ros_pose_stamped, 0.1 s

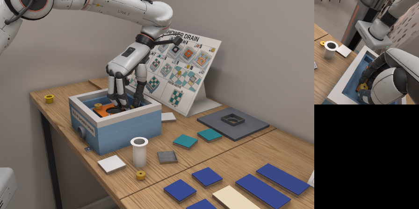R 386 -410 101, -3 -1 -100, -59 81 1, 14, tips 21 45 177, 34 79 178, 8 82 177, -15 61 79, -31 59 72. Base. Camera -486 -464 492, 91 -4 -41, -3 -100 1
pose: {position: {x: 0.3863, y: -0.4105, z: 0.1005}, orientation: {x: 0.310, y: -0.950, z: 0.002, w: 0.017}}
gripper: {position: 0.0137}
thumb: {thumb_x: 0.0214, thumb_y: 0.0453, thumb_z: 0.1768}
index: {index_x: 0.0338, index_y: 0.0790, index_z: 0.1779}
middle: {middle_x: 0.0085, middle_y: 0.0817, middle_z: 0.1773}
ring: {ring_x: -0.0147, ring_y: 0.0609, ring_z: 0.0795}
little: {little_x: -0.0313, little_y: 0.0595, little_z: 0.0720}
base: {forward: 0.0000, left: 0.0000, turn_left: 0.000}

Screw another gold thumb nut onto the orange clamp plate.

pose: {position: {x: 0.3861, y: -0.4096, z: 0.0995}, orientation: {x: 0.143, y: -0.990, z: -0.002, w: 0.007}}
gripper: {position: 0.0003}
thumb: {thumb_x: 0.0225, thumb_y: 0.0518, thumb_z: 0.1748}
index: {index_x: 0.0333, index_y: 0.0770, index_z: 0.1774}
middle: {middle_x: 0.0085, middle_y: 0.0796, middle_z: 0.1768}
ring: {ring_x: -0.0150, ring_y: 0.0613, ring_z: 0.0792}
little: {little_x: -0.0306, little_y: 0.0594, little_z: 0.0719}
base: {forward: 0.0001, left: 0.0001, turn_left: 0.000}
